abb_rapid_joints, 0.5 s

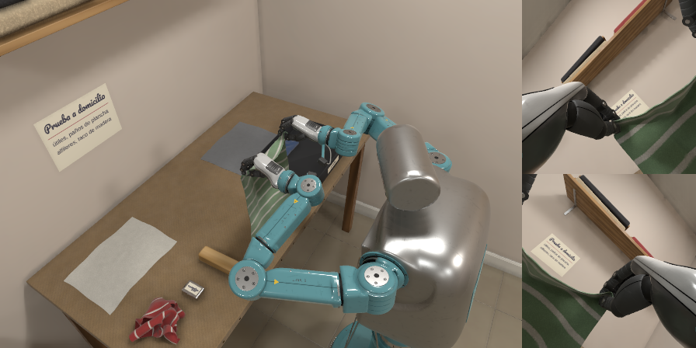R joints 101 33 -68 133 15 -102 74, 532 -103 1229, 79 0 -62, 62 0 79, 0, tips 16 41 122, 22 53 124, 4 53 124. L joints 95 31 -62 133 12 -103 68, 534 103 1228, 79 0 -62, -62 0 -79, 0, tips 15 -39 125, 24 -51 126, 4 -49 126. Torso joints 267. Base. Camera -4 780 2006, 43 -60 -68, -84 -54 -6
T_ROB_R: MoveAbsJ [100.8,32.9,-67.7,132.6,14.7,-102.4,74.1], vmax, fine, tool0;
T_ROB_R: g_MoveTo 0.0;
T_ROB_R: Set_thumb [15.7,41.4,122.5];
T_ROB_R: Set_index [21.5,53.3,124.1];
T_ROB_R: Set_middle [4.3,52.8,123.7];
T_ROB_L: MoveAbsJ [94.9,31.1,-61.7,132.5,11.7,-102.7,68.3], vmax, fine, tool0;
T_ROB_L: g_MoveTo 0.0;
T_ROB_L: Set_thumb [15.5,-39.5,125.2];
T_ROB_L: Set_index [23.7,-50.6,125.8];
T_ROB_L: Set_middle [4.3,-48.7,125.5];
Set_torso [266.6];
Set_base [0.0,0.0,0.0];

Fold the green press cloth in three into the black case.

T_ROB_R: Set_thumb [16.4,49.2,119.5];
T_ROB_R: Set_index [20.9,48.6,122.2];
T_ROB_R: Set_middle [4.3,52.9,123.4];
T_ROB_L: MoveAbsJ [94.9,31.0,-61.8,132.5,11.6,-102.7,68.3], vmax, fine, tool0;
T_ROB_L: Set_thumb [16.4,-56.8,118.8];
T_ROB_L: Set_index [20.4,-39.0,121.1];
T_ROB_L: Set_middle [4.6,-44.0,123.1];
